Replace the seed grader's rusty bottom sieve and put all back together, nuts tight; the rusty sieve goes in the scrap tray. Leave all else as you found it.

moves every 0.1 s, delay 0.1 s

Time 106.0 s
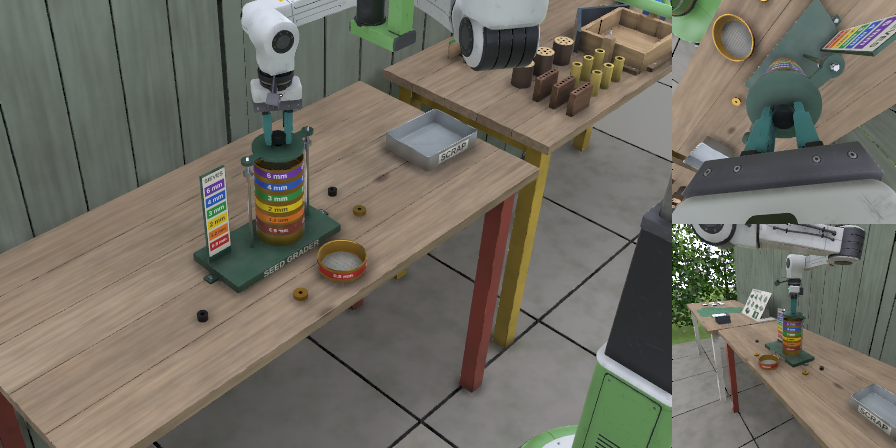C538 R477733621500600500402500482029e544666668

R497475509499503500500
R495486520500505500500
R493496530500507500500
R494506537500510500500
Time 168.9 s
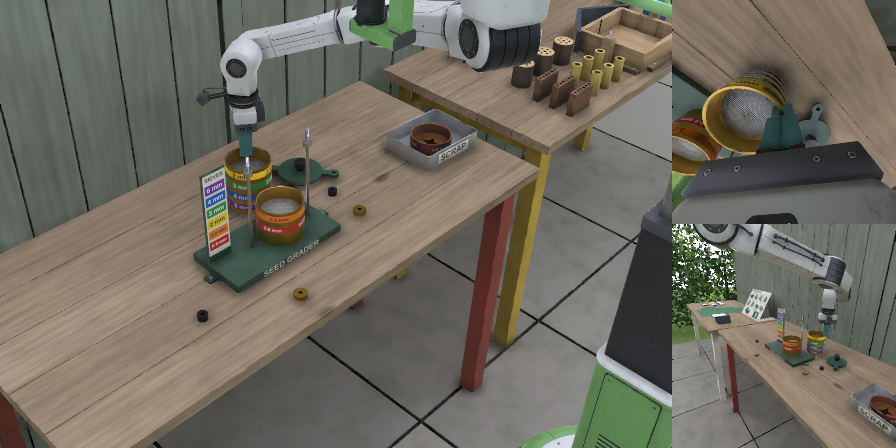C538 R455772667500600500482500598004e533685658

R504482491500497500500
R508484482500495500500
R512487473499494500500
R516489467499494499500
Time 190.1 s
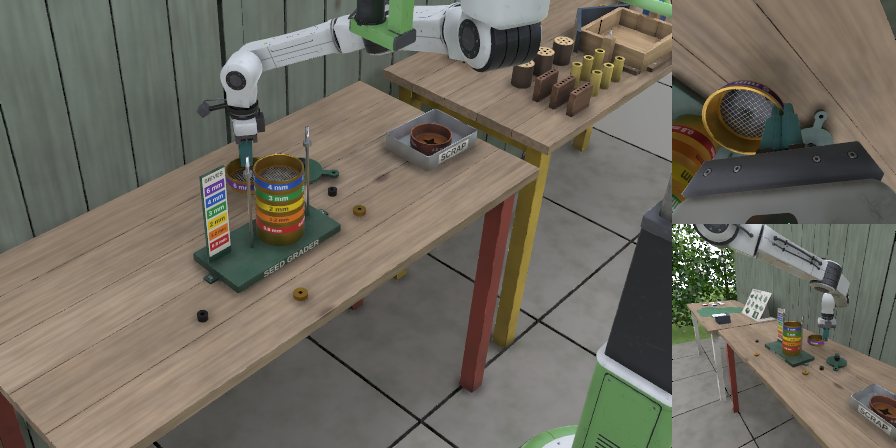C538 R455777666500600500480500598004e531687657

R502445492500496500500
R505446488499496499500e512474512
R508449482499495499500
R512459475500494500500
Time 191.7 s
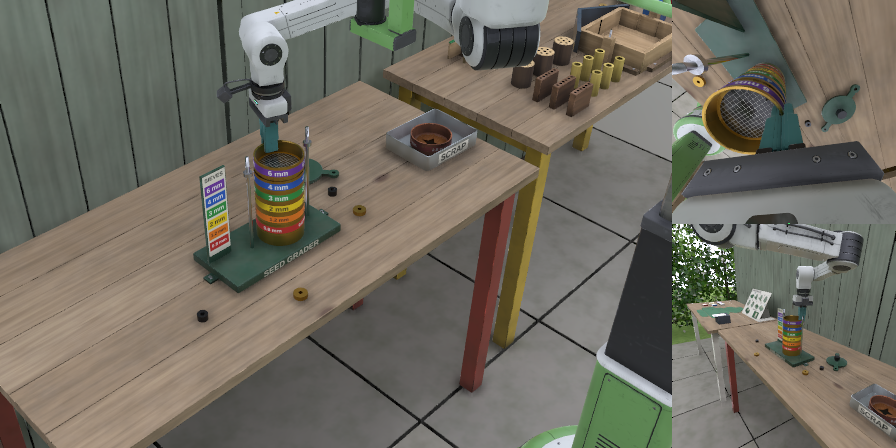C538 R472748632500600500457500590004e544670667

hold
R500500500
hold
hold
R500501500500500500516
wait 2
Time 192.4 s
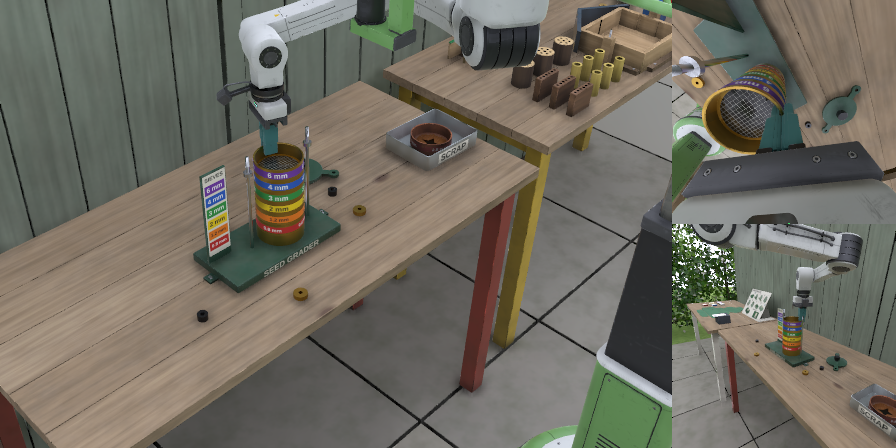C538 R472749632500600500457500590004e544670667

hold
hold
hold
R500494500
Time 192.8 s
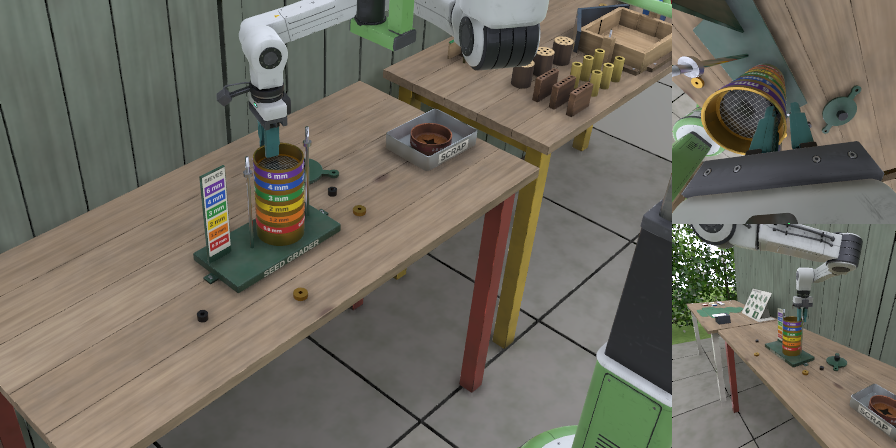C538 R472749632500600500457500590020e544671667

R500485500
R501478502
R502476506500498500500
R503482514500496500500
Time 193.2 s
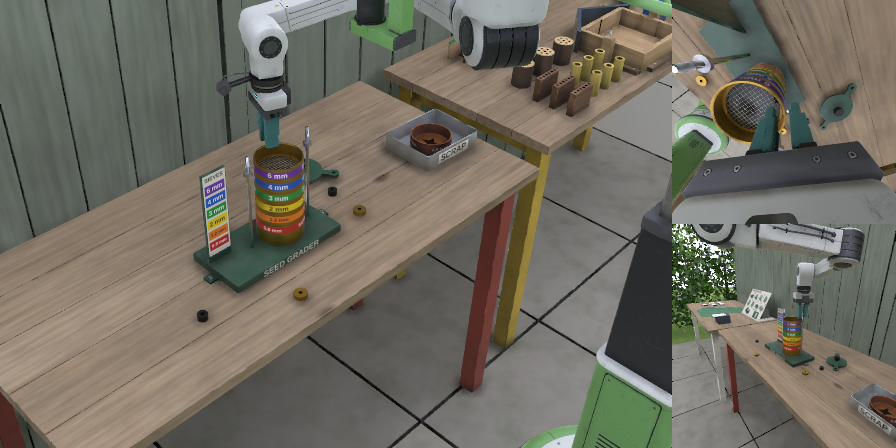C538 R472742633500600500457500590020e544667668

R505492524500495500500
R508506533500494500519
R510518539500493500500
R511528540500493500500
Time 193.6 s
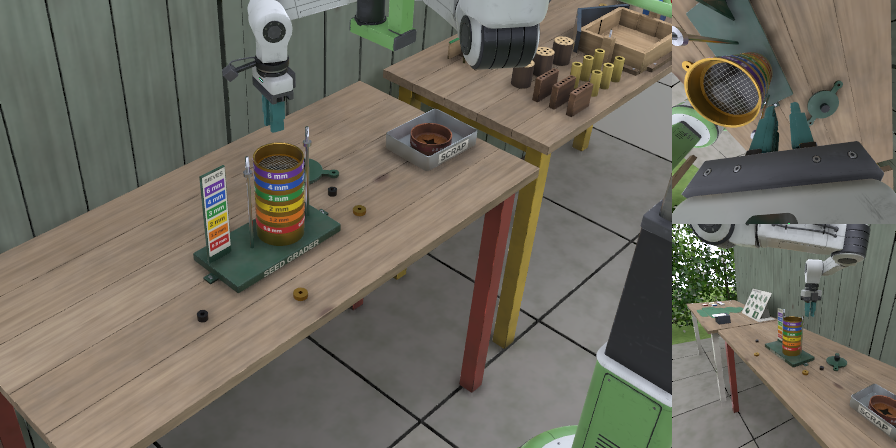C538 R474741644500600500449500586020e550665670

R511535539500492500500
R511539537500492500500
R511540535500492500500
R510541533500493500500
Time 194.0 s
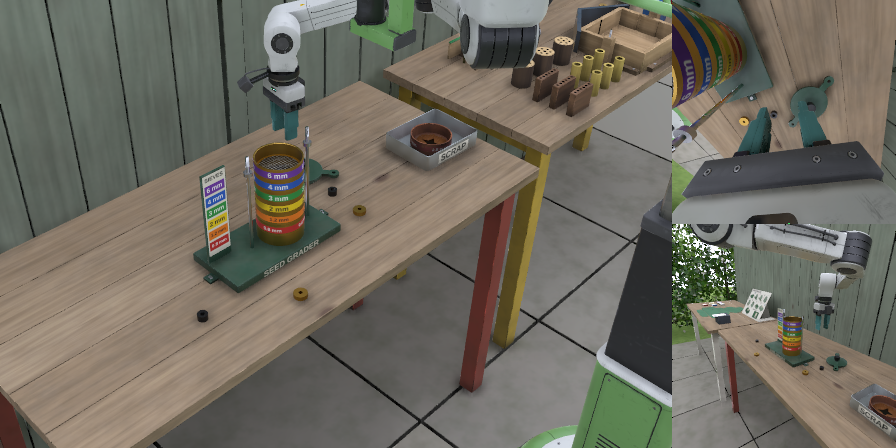C538 R479757661500600500440500580039e557672670

R510543532500493501500
R510542531501493501500
R511540530501494500500
R508534524500495500500
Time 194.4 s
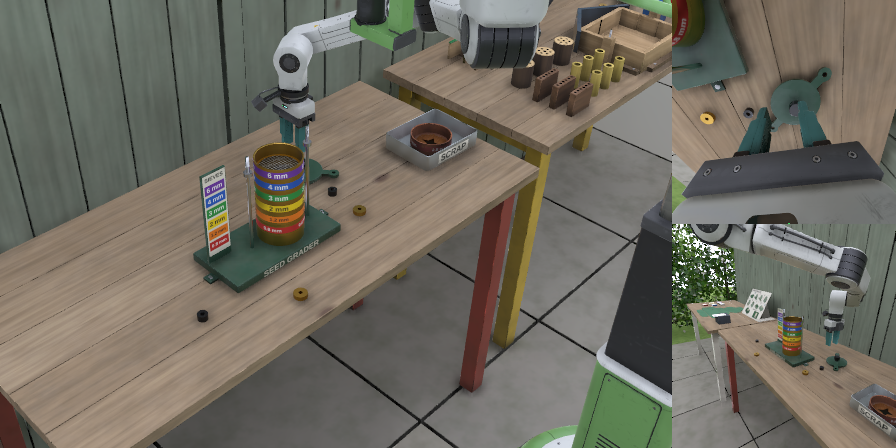C538 R483775675500600500432500573039e559682668

R506524517500496500500
R504515511501496500500
R502508506501497500500
R501504503500498501500
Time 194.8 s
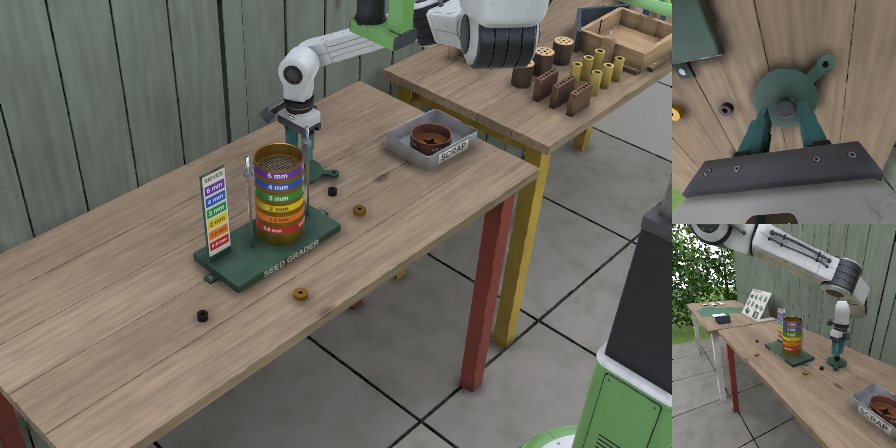C538 R486785682500600500427500568039e557689666

R500501501
R500500501500499500500
hold
hold
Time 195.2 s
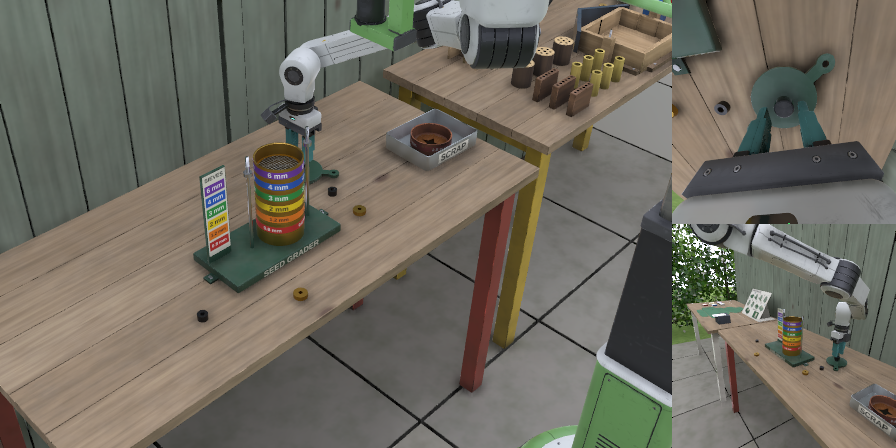C538 R486786683500600500426500567039e557689665

hold
R500504499
R500508499
R500511499
R500512500
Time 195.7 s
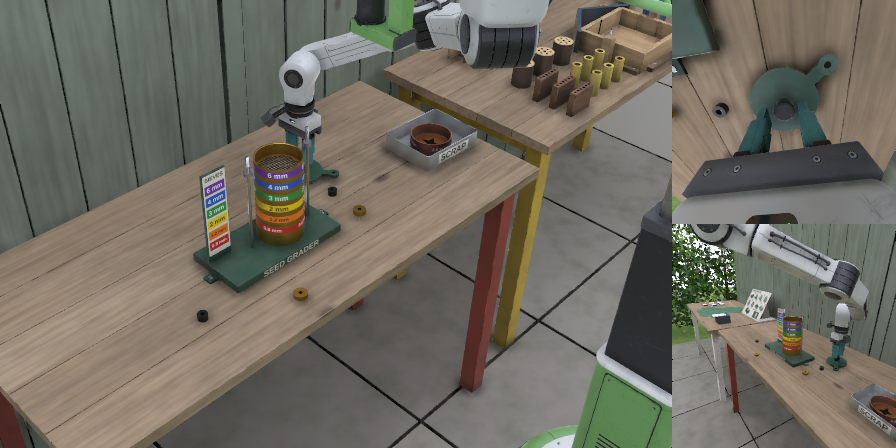C538 R486788683500600500426500567039e557690665

R500511500
R500508500500500500478
R500504500
R500502500
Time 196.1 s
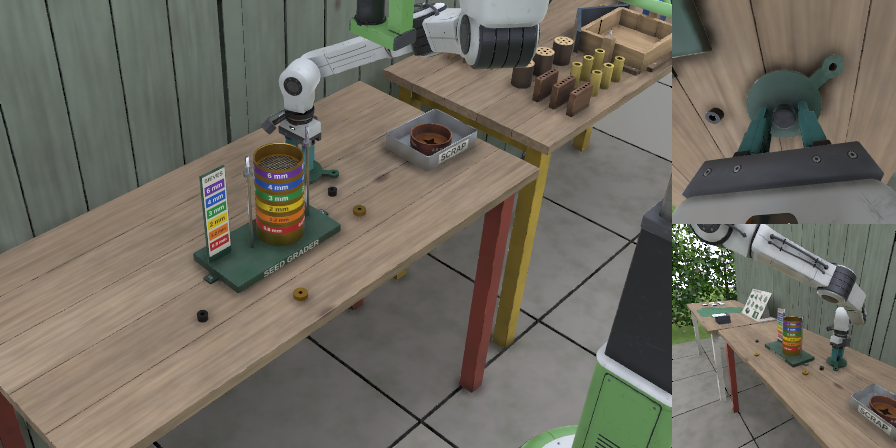C538 R486793683500600500426500567039e555693663

hold
hold
hold
hold
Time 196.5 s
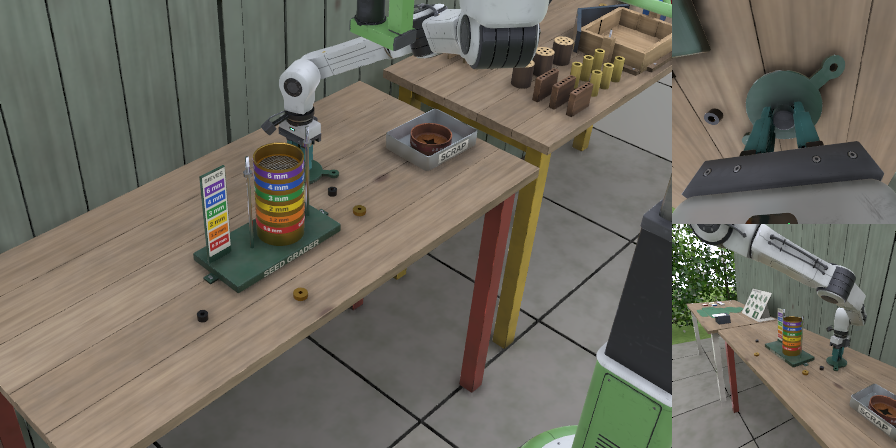C538 R486793683500600500426500567029e555694663

hold
R500490500
R500480499
R496469493500496500500e508484508
R492461486500491500500e506480509
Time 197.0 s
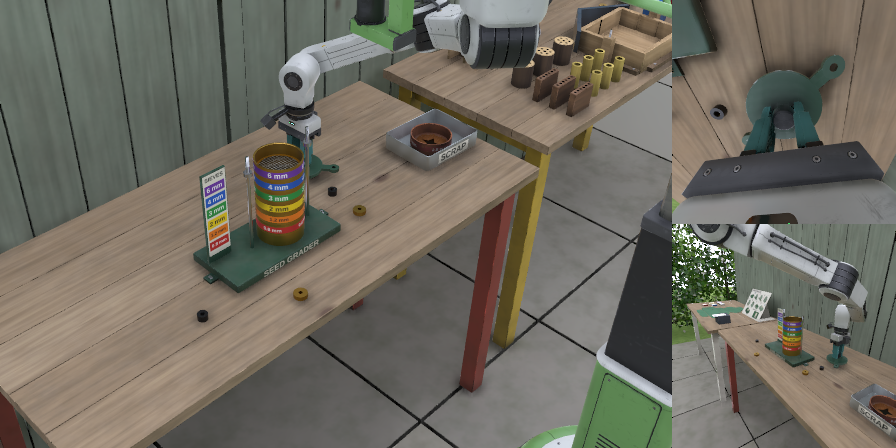C538 R486788682500600500425500566029e556691664

R488454481500487500500
R487451479500485500500
R487451476500484500500
R487452474500483500500
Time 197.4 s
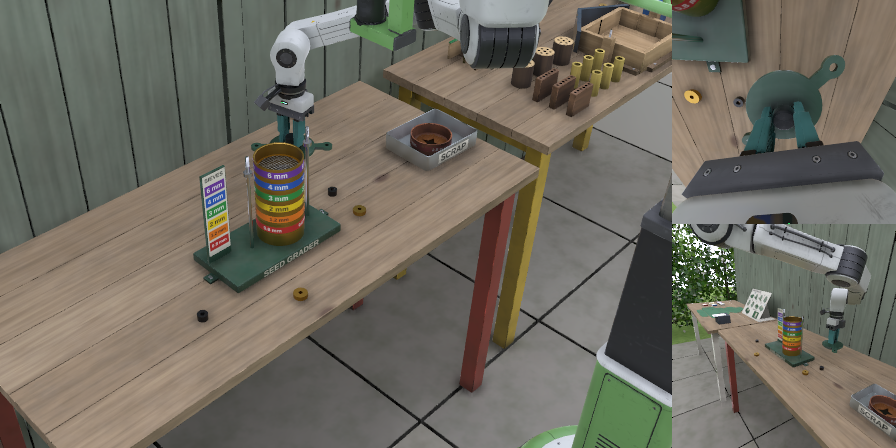C538 R481768674500600500414500550029e558681668

R487453473500482500500
R488453471499482500500
R490455468499483500500
R491457466500484500500
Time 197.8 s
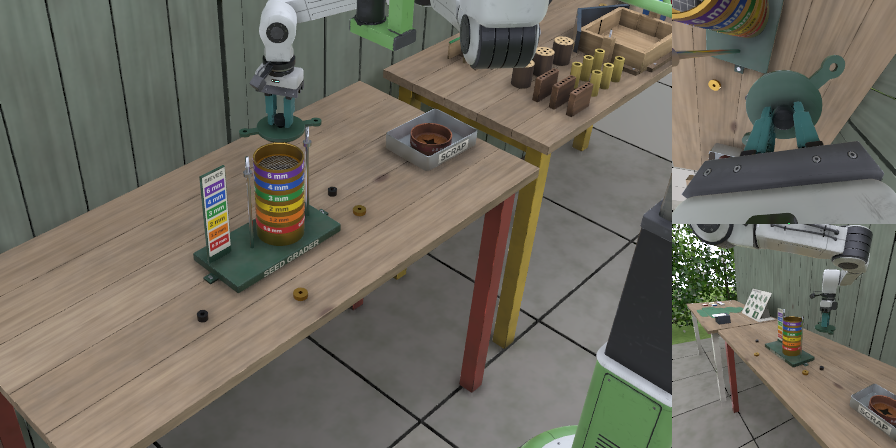C538 R475748662500600500403500526029e555668671

R493461462500484500500
R495464458500485500500
R499470454500487499500
R502476452500488500500e487489497
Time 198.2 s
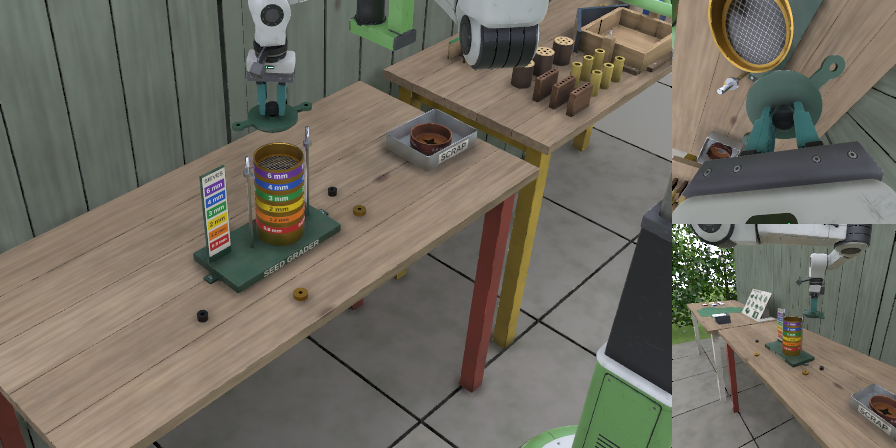C538 R473732644500600500400500502029e551658670

R506484454500489500500
R508491458499491500500
R508501467499492500500
R507508478500494500500
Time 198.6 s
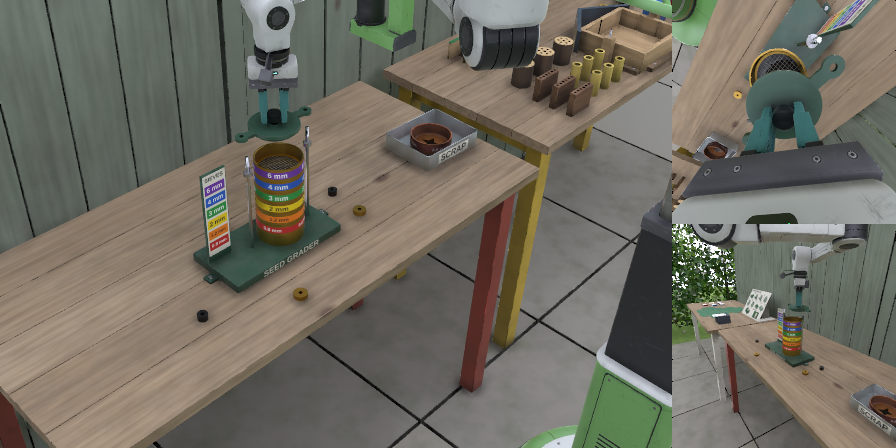C538 R476727625500600500401500487029e545654669

R504508489500496500500
R501505495
R500502499
hold
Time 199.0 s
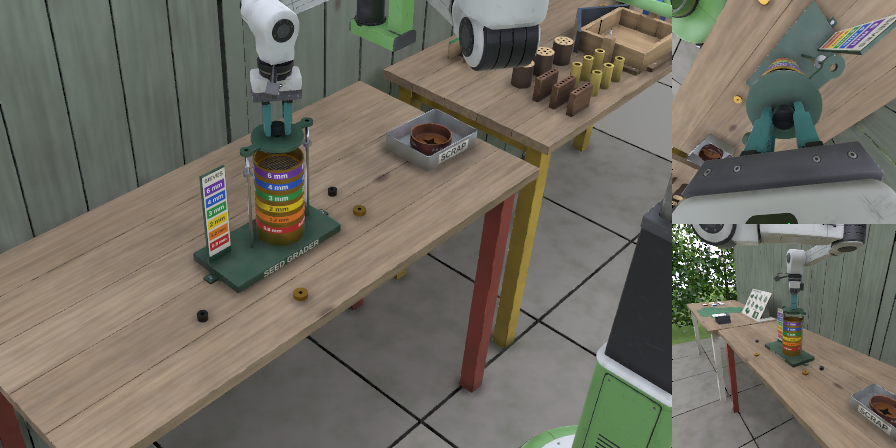C538 R477730621500600500402500482029e543656668

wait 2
R500500500500499500500
R500501500
R501502500
R501502500
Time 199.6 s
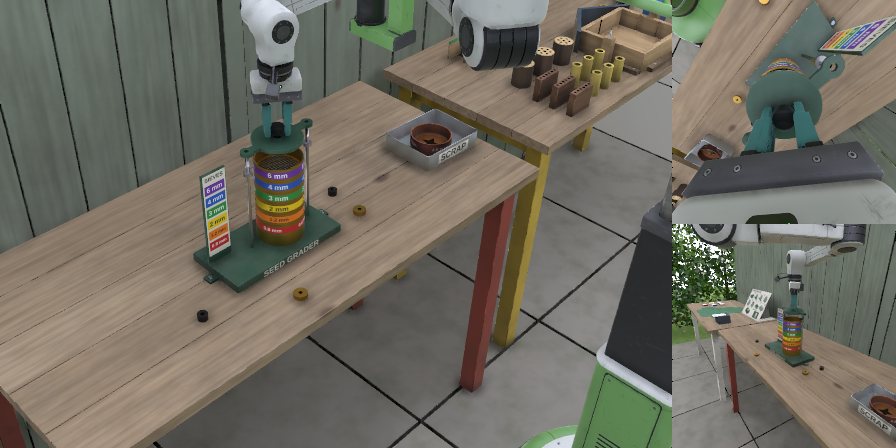C538 R477731621500600500402500481029e543656668

R500503500
R500504500
R500504500
R500505500
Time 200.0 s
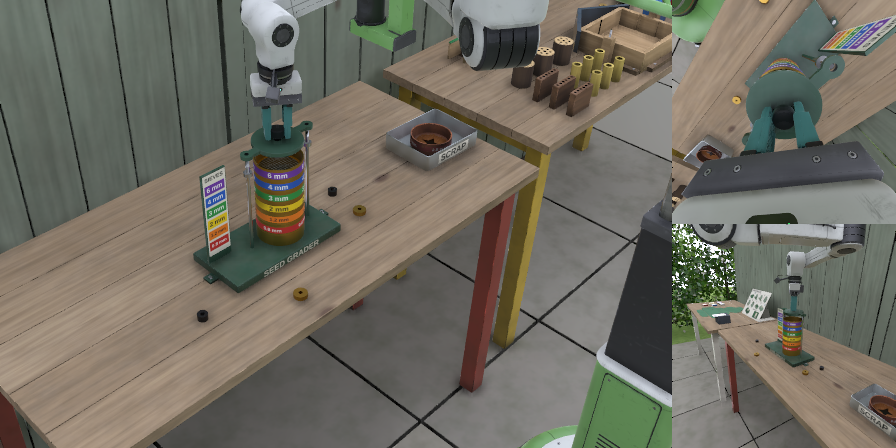C538 R477732621500600500402500481029e543657668

R500505500
R500504500
R500503500
R500504500
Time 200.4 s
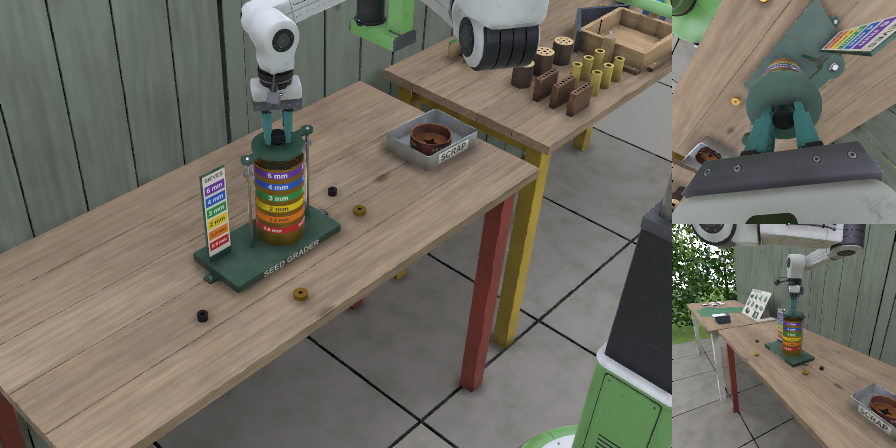C538 R477735621500600500402500481029e543659668

R500504500
R500504500
R501504500
R501504500
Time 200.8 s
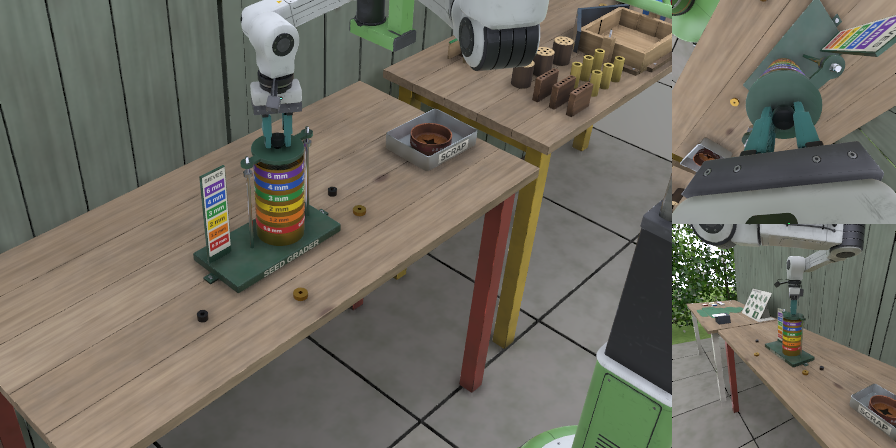C538 R477737621500600500402500481029e543660668

R500504500
R500504500
R500504500
R500504500
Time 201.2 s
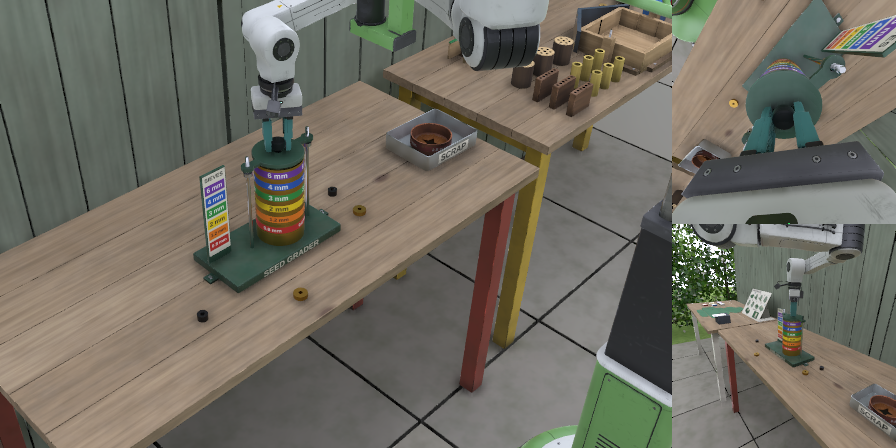C538 R477740621500600500402500481029e543662668

hold
hold
R500499500
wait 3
R500500500500500500511
hold
hold
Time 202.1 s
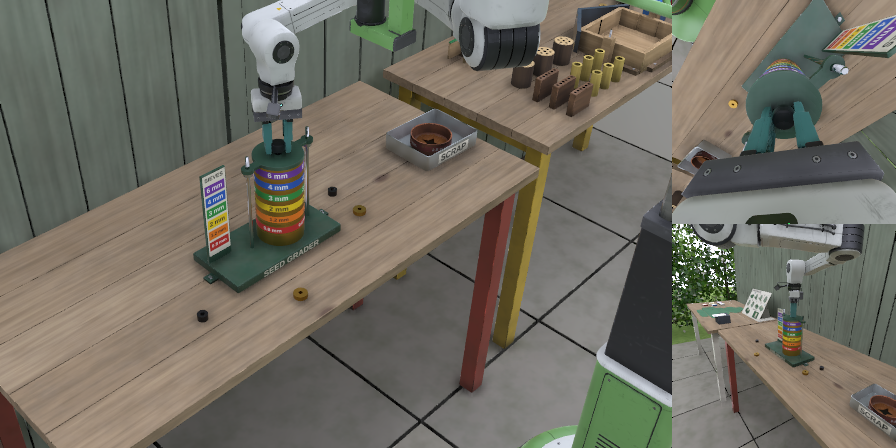C538 R477741621500600500402500481029e542662668

hold
hold
hold
R500499500
R501492500
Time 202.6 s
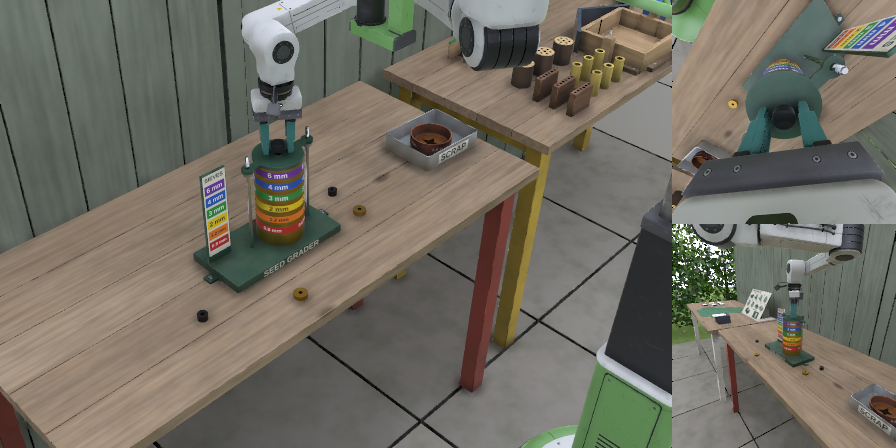C538 R477741621500600500402500481040e542662668

R501483500500499500500
R499478502500498500500
R498478505500497500500
R499485514500497500500
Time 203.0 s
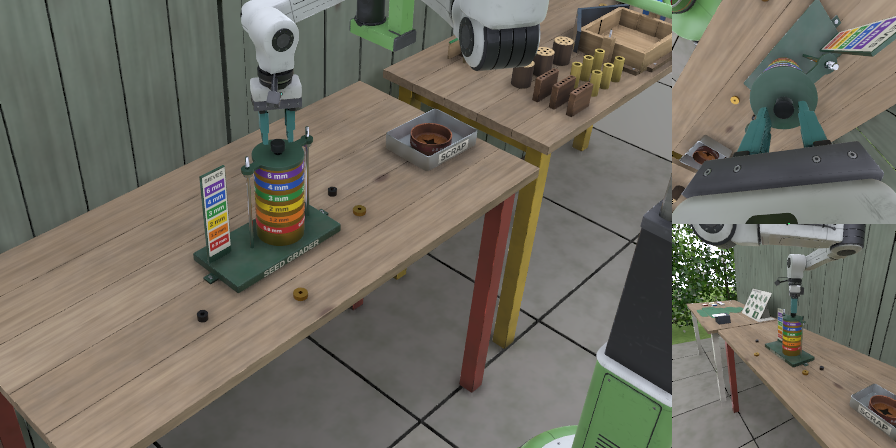C538 R477734622500600500402500479040e543659668

R501494524500496500500
R504504533500495500500
R508513537500495500500
R515521536500495500500
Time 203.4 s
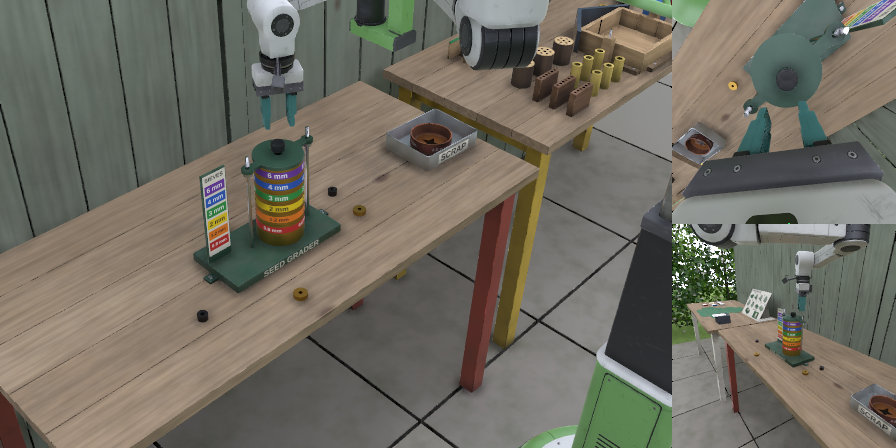C538 R478733633500600500404500473040e548656670

R521527533500495500500
R526534528500495500500
R528538523500496500500
R529541518500496500500
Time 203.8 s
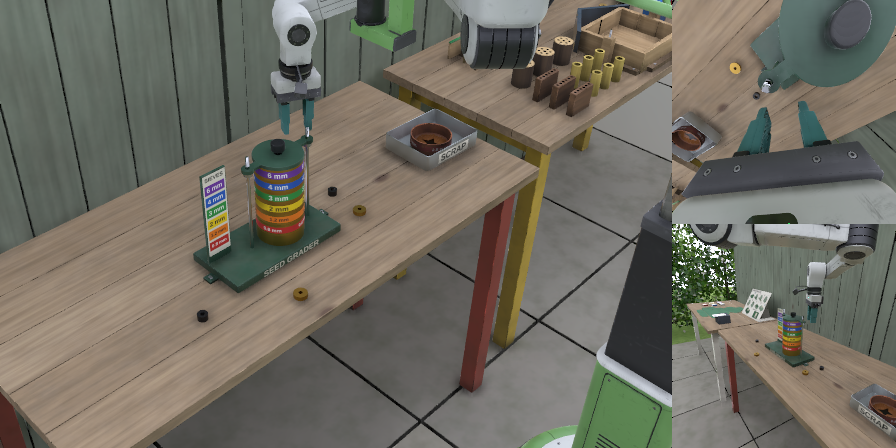C538 R487746647500600499406500466040e560662672

R529543515501496500500
R526544514501497500500
R523545514500498500500e520525496
R518545514500498500500e514528494
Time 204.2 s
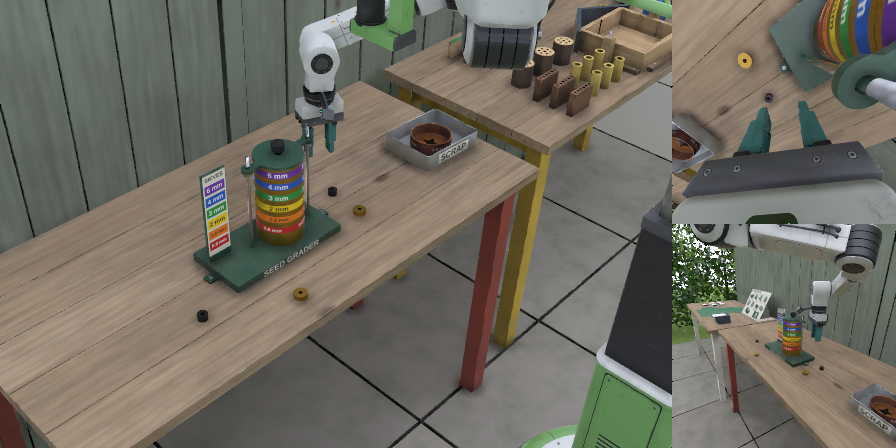C538 R499765654500600500408500461040e571671672

R513543514500498500500
R509539513
R508535513501499500500
R505528510501499500500
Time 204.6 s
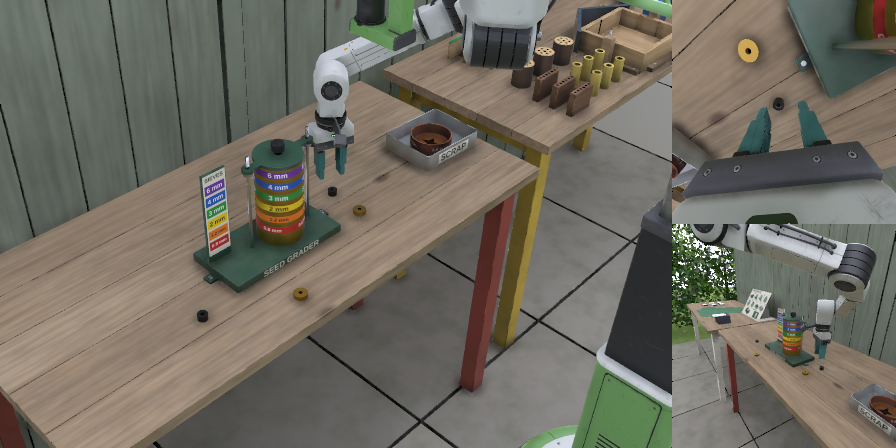C538 R504783660500600500409500459040e575682669

R503522508500498500500
R502514506
R501508503500499500500
R500503501
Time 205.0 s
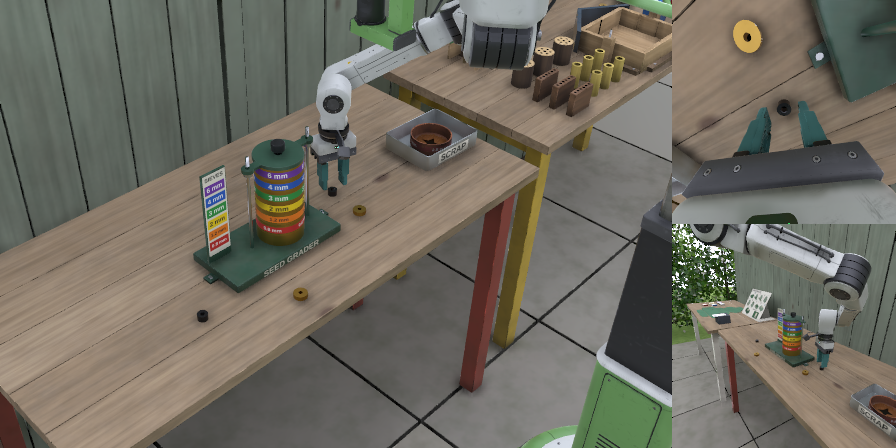C538 R506792663500600500410500457040e575687667

R500501501
R500500500
hold
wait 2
R499503500
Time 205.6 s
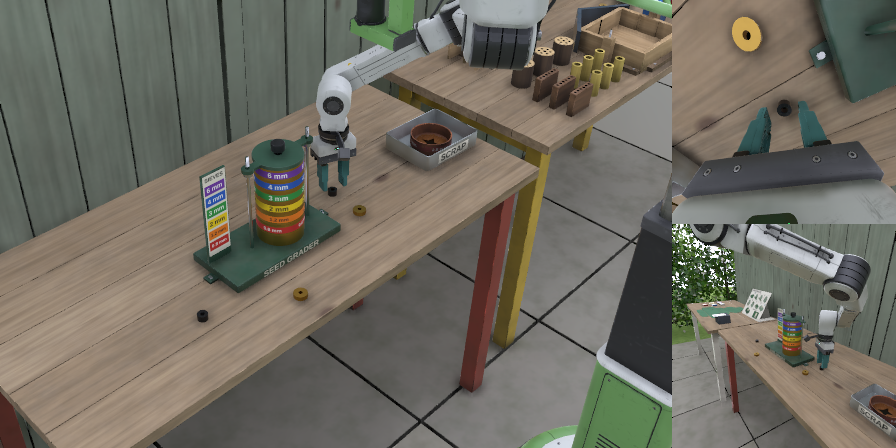C538 R506793663500600500410500456040e574688667

R499506500
R500508500
R500509500
R500508500
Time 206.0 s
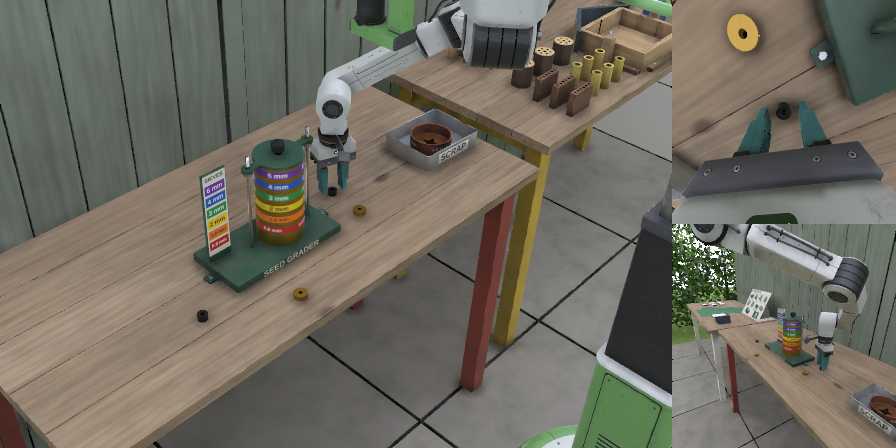C538 R505795663500600500410500456040e574690667

R500505500500499500470
R501503500
R500502500
hold
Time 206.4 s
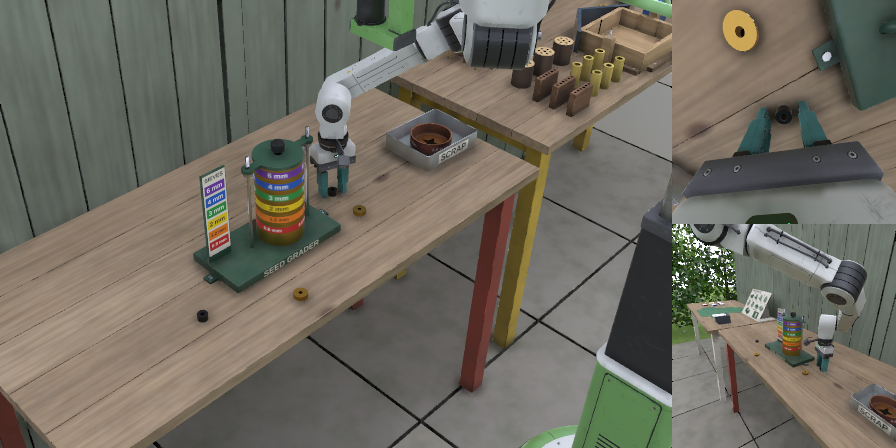C538 R505798663500600500410500456040e573691666

hold
hold
hold
hold
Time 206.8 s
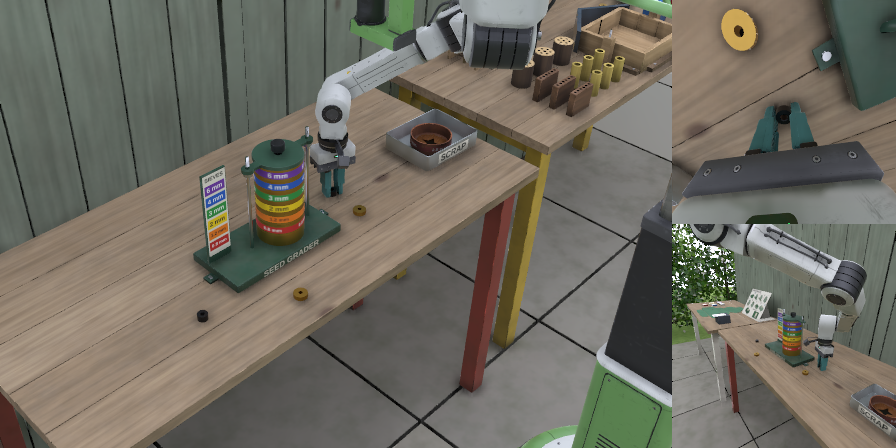C538 R505798663500600500410500456021e573691666

hold
R501491500
R500481499500499500500
R499470498500497500500e508484506
R497462495500497500500
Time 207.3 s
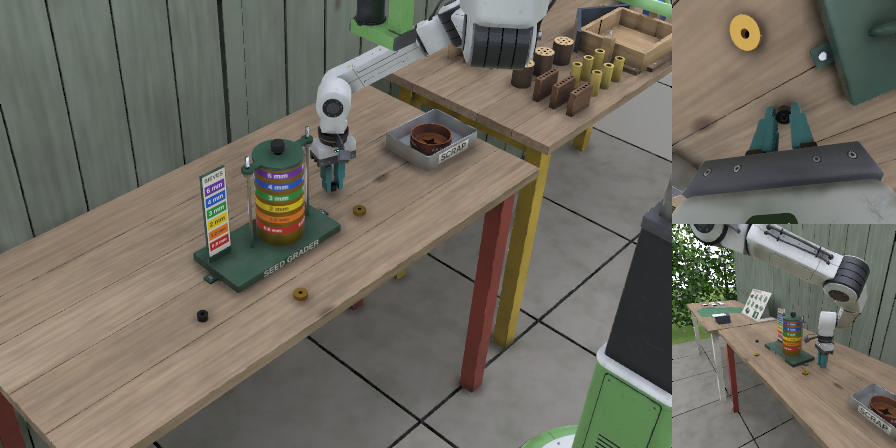C538 R505792663500600500411500454021e574689667

R496455492500497500500
R494450491500496500500
R494448490500496500500
R493447488500496500500
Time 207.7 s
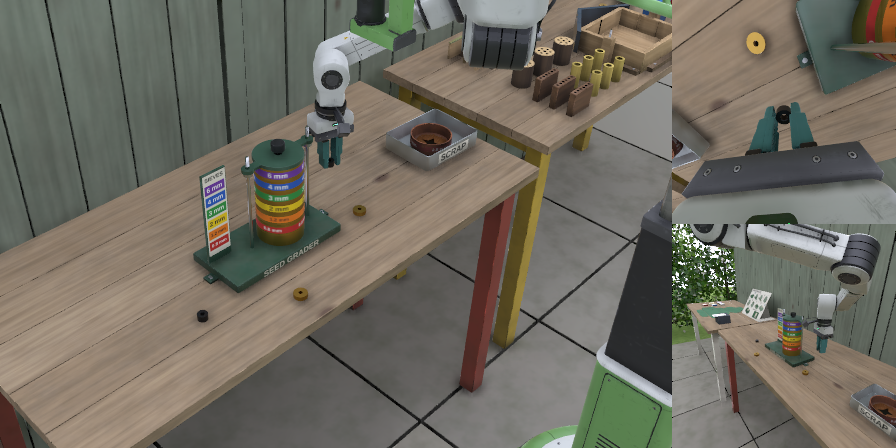C538 R503772660500600500414500450021e576677671

R493448486499495499500
R492448485499495499500e495472503
R491450484500496500500
R490453483500496500500
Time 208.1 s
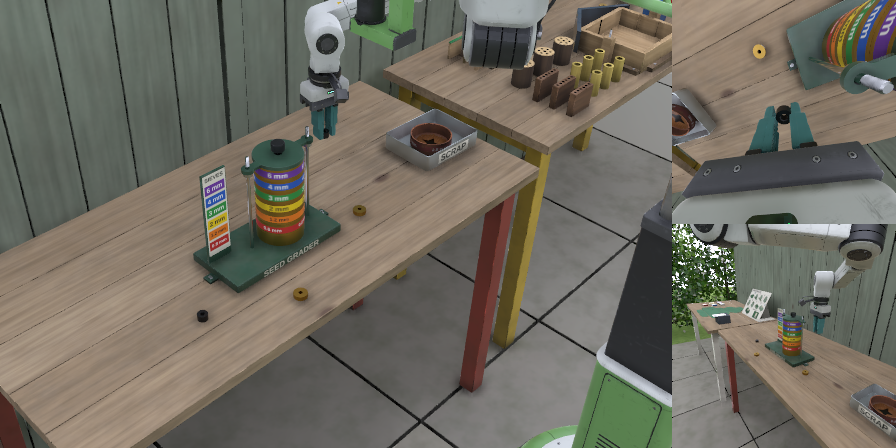C538 R500749653500600500417500444021e575663673

R490459480500495500500
R490465478500495500500
R489475477500496500500
R489485477499497500500
